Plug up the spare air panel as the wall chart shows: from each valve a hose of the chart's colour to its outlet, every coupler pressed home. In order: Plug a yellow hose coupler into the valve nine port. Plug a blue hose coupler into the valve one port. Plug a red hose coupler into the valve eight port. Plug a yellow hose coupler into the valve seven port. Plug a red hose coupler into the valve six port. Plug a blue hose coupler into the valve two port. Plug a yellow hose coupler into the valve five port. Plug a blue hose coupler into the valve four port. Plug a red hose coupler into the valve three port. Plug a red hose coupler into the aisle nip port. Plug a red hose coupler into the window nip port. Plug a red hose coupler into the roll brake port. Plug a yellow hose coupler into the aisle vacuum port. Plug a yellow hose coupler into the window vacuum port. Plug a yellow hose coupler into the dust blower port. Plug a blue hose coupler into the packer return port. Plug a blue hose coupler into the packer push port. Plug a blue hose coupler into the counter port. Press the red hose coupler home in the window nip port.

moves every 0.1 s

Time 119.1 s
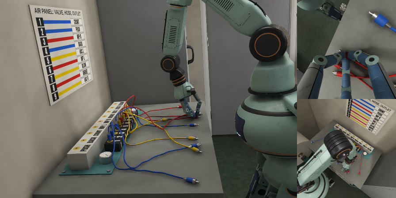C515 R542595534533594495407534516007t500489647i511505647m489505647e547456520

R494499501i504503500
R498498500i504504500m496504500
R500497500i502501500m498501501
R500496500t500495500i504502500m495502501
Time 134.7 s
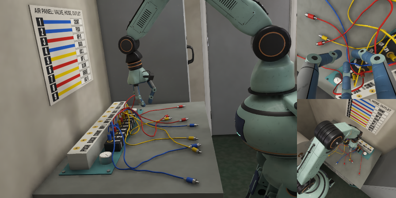C515 R491574527515599503404515479024t500480646i517510646m483510647e543454506

R514511517503464493500
R515514517503464493500
R516519518504466495500
R517521519504472496500
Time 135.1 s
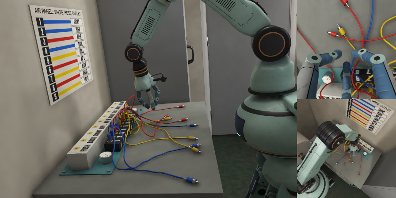C515 R498581535518597517429525434024t500480646i517510646m483510647e542456507

R514519515503483498500
R509515510502492499500
R504508505
R501502501
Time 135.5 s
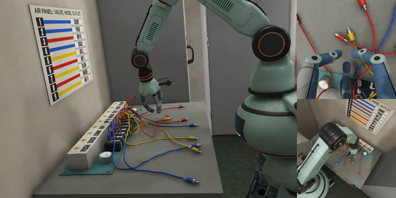C515 R502587539518596521437528427024t500480646i517510646m483510647e540458509

hold
hold
R506503503501499499500t500504500i496498500m505497499
R513506507502498498500
R515508508502498498500t500504500i496497500m505497500
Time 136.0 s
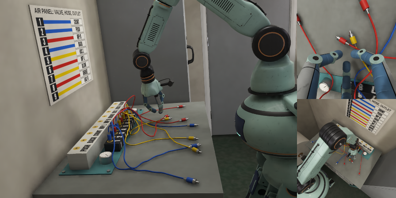C515 R505588540519595523439530427019t500483646i515509647m486509646e540458509

R515508508502498499500t500504500i496497500m504498500
R515507508502498499500t500504500i496497500m503498500
R514506508502498498500t500504500i496498500m503498500
R509504505t500505498i493496497m507496497
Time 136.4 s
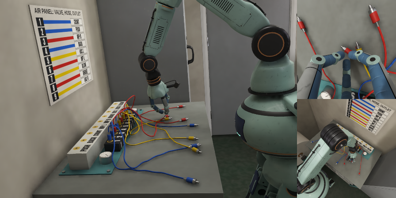C515 R511591544521594526442533426009t500487646i511506647m489506646e540458511

Rt500502500i499499500m501499500
Rt500505498i493496497m506496497
Rt500498501i502501501m498501501
Rt500499501m498501501
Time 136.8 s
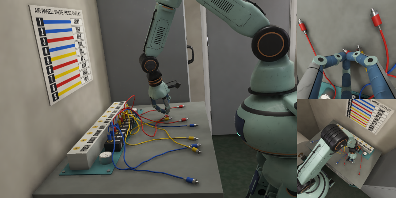C515 R512591544521594527442534426002t500490646i508504646m492504645e540458511

hold
Ri501501501
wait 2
R500505500
R500509500
